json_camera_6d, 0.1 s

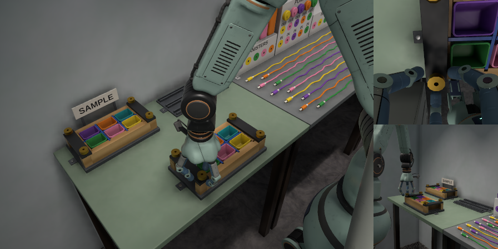R 40 133 800, 5 74 67, 99 -14 7, 41, tips 0 -28 147, 25 14 146, -24 14 147. Base. Camera 1496, -5 -74 -67
{"arm": {"position": [0.040, 0.133, 0.800], "rotation": [-0.144, -0.656, 0.741, 0.988, -0.135, 0.073], "gripper": 0.041, "thumb": [0.000, -0.028, 0.147], "index": [0.025, 0.014, 0.146], "middle": [-0.024, 0.014, 0.147]}, "base": [0.000, 0.000, 0.000]}

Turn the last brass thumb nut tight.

{"arm": {"position": [0.040, 0.131, 0.799], "rotation": [-0.411, -0.600, 0.686, 0.910, -0.309, 0.276], "gripper": 0.043, "thumb": [0.000, -0.030, 0.147], "index": [0.026, 0.015, 0.146], "middle": [-0.025, 0.015, 0.147]}, "base": [0.000, 0.000, 0.000]}
